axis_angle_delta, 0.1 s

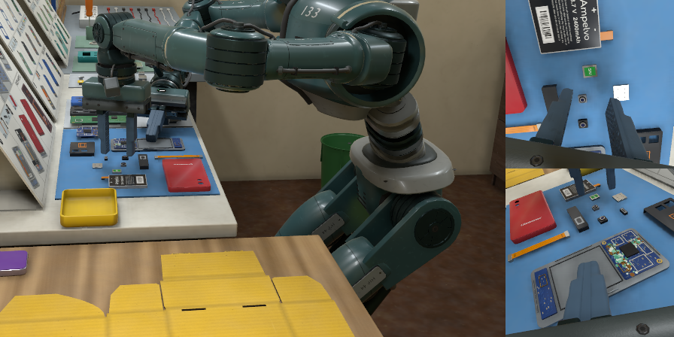R 409 -6 18, 26 86 -44, 96 -28 1, 0. L 478 131 39, 0 0 -100, 94 -34 0, 37. Base. Camera 507 1454 487, -19 -92 -34, -98 19 5

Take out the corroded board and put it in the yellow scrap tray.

right position: 0.0 -0.2 -1.4; rotation: -0.84 0.54 -0.01 2.4
left position: -0.4 -3.6 0.5; rotation: -0.01 0.01 -1.00 20.3; gripper: 7.2
base: 0.0 0.0 0.0
